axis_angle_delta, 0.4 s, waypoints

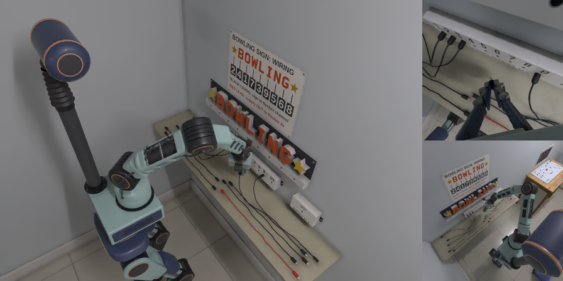R 522 -52 85, 27 24 -93, 66 -75 0, 11. Base. Camera -145 -784 1205, 41 60 -68, 83 -56 1

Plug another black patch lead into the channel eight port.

position: 1.3 -3.3 2.2; rotation: -0.01 0.01 -1.00 30.0; gripper: 0.1
base: 0.0 0.0 0.0
